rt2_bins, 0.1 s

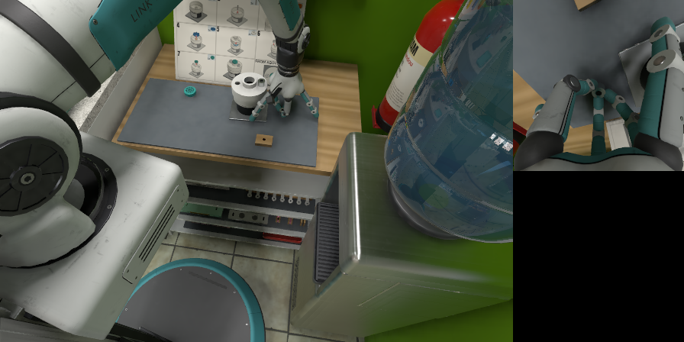R 671 -110 31, 0 0 -100, 89 45 0, 15, tips 0 -15 146, 101 -33 139, 9 13 147, -9 13 146, -100 -32 140. Base. Camera 2 -266 704, 52 19 -83, 36 -93 2

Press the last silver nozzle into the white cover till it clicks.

0 128 128 132 128 128 128 254 128 128 128 126 128 129 128 128 128 128 128 128 129 128 128 128 128 128
